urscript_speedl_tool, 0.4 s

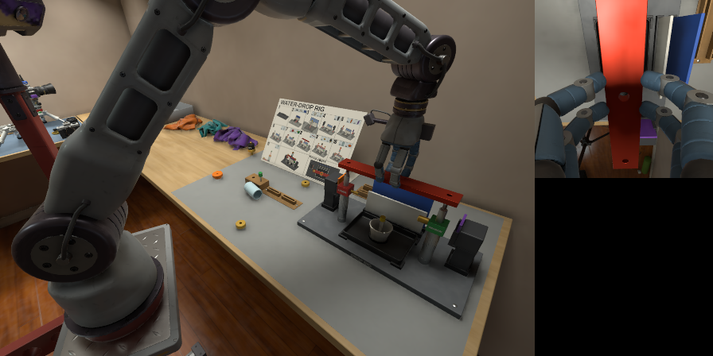R 279 310 495, 0 100 0, 72 0 70, 33, tips 19 -25 146, 18 25 146, -18 25 146, -18 -25 146. Base. Camera 1291, -3 52 86, 100 6 0

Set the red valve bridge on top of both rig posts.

speedl(in_tool([0.000, 0.000, 0.024, 0.00, 0.00, 0.00]), a=5)
rq_move(218)
set_thumb([0.000, 0.000, 0.000])
set_index([0.000, 0.000, 0.000])
set_middle([0.000, 0.000, 0.000])
set_ring([0.000, 0.000, 0.000])
set_base([0.000, 0.000, 0.000])
